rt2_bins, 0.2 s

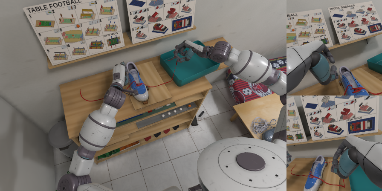R 815 -187 1060, 17 70 -69, 99 -12 13, 0, tips 24 49 134, 28 64 136, 9 56 78. L 836 113 1023, 50 -42 -76, -82 6 -57, 2, tips 24 -42 133, 27 -74 136, 8 -54 93. Base. Camera 176 271 1826, 51 -20 -84, -37 -93 0

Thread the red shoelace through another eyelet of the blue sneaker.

0 132 151 107 106 126 126 255 128 128 128 128 128 128 128 128 128 129 128 124 129 127 128 252 128 128 128 128 128 128 128 128 128 128 128 128
